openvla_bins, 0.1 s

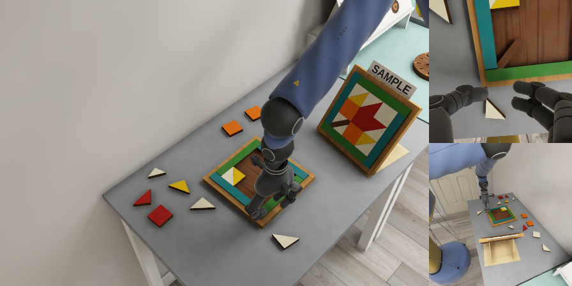R 159 181 1155, 5 67 74, 83 -45 34, 39, tips 0 -32 158, 15 30 160, -15 30 160. Base. Camera 1045, -6 -67 -74

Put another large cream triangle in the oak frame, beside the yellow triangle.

132 137 121 126 110 108 66 128 128 128 128 128 128 128 128 128 128 128 128
